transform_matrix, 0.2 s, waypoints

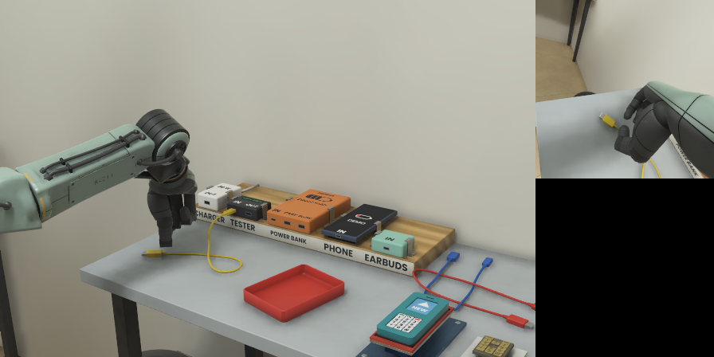R 529 199 26, 0 -1 -100, 51 86 0, 6, tips 22 38 129, 24 74 131, 8 53 89, -13 48 80. Base. Camera 80 -916 543, 48 81 -32, 85 -52 -3
matrix: -0.861 0.508 -0.001 0.529 0.508 0.861 -0.005 0.199 -0.002 -0.005 -1.000 0.026; gripper: 0.006; thumb: 0.022 0.038 0.129; index: 0.024 0.074 0.131; middle: 0.008 0.053 0.089; ring: -0.013 0.048 0.080
base: 0.000 0.000 0.000

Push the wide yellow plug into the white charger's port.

matrix: -0.841 0.542 0.001 0.527 0.542 0.841 0.004 0.198 0.001 0.003 -1.000 0.019
